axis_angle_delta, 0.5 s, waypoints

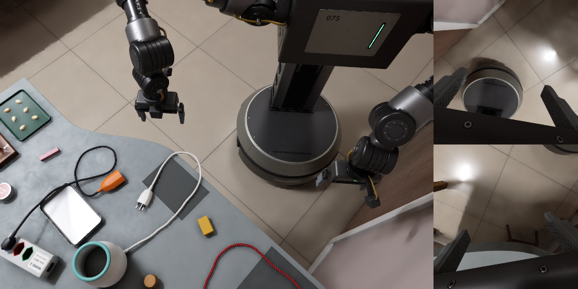R 346 -530 41, 0 0 -100, 0 100 0, 110. L 531 -3 66, 0 0 -100, 0 -100 0, 110. Camera 829 -332 925, -42 -3 -91, -7 100 1

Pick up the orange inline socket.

right position: 2.9 -1.9 0.9; rotation: 0.00 0.00 1.00 20.3; gripper: 5.8
left position: -1.6 -5.2 1.5; rotation: -0.48 0.52 0.71 14.1; gripper: 6.3
